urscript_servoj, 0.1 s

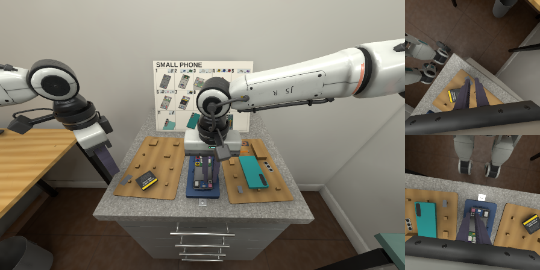R joints 113 15 -110 100 -70 74 -101, 409 -23 38, 0 0 -100, 1 100 0, 14. L joints 116 57 -111 111 103 -86 6, 422 268 67, 0 0 -100, 71 70 1, 14. Torso joints 310. Base. Head 0 40. Camera 155 0 419, 76 0 -64, 0 -100 0
servoj([1.9635, 0.2640, -1.9146, 1.7524, -1.2244, 1.2844, -1.7572]) # right
rq_move(226) # right
servoj([2.0241, 0.9910, -1.9302, 1.9448, 1.8011, -1.5079, 0.1080]) # left
rq_move(226) # left
set_torso([0.310])
set_base([0.000, 0.000, 0.0000])
set_head([0.0001, 0.6998])

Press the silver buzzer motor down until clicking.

servoj([1.9584, 0.2369, -1.9080, 1.7309, -1.2206, 1.2875, -1.7504]) # right
set_base([0.000, 0.000, 0.0002])
set_head([0.0021, 0.7001])
